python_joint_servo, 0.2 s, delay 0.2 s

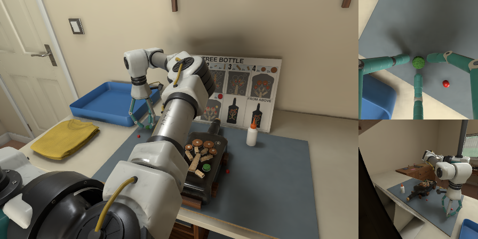R joints 114 -6 -108 55 -68 82 45, 615 181 31, 0 0 -100, -98 -20 0, 33, tips 0 -23 199, 20 12 199, -20 12 199. Torso joints 214. Camera 5 -362 576, 71 44 -55, 48 -87 -7
arm.servo_j([1.983, -0.097, -1.882, 0.956, -1.194, 1.439, 0.787])
arm.gripper.move(0.033)
arm.move_thumb(0.000, -0.023, 0.199)
arm.move_index(0.020, 0.012, 0.199)
arm.move_middle(-0.020, 0.012, 0.199)
torso.move(0.214)

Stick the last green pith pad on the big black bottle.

arm.servo_j([1.967, -0.096, -1.889, 0.960, -1.204, 1.424, 0.790])
